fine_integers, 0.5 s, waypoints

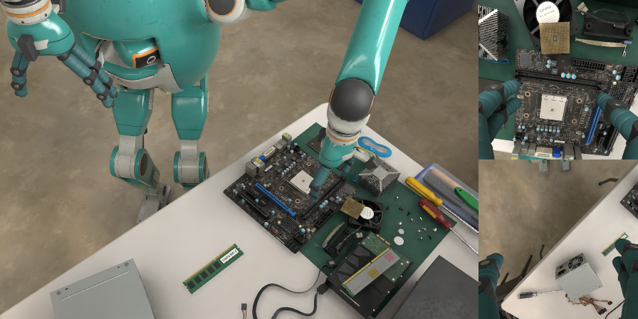R 440 9 337, 0 0 -100, 0 100 0, 126, tips 0 -75 146, 12 74 147, -12 74 147. L 389 477 76, 0 0 -100, 83 -56 0, 89, tips 0 54 145, 12 -53 147, -12 -53 147. Camera 930 336 835, -61 -5 -79, -9 100 0
43961,880,33663,-22,-31410,-16,12610,0,-7487,14559,1151,7361,14675,-1151,7361,14675,38860,47700,7648,27702,14748,39,8948,0,5399,14546,1151,-5259,14696,-1152,-5259,14696

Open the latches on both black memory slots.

43951,876,33661,-20,-31410,-15,12610,0,-7487,14559,1152,7360,14675,-1152,7360,14675,38549,47326,3218,27710,14738,30,8972,0,5457,14532,1152,-5298,14692,-1151,-5298,14692
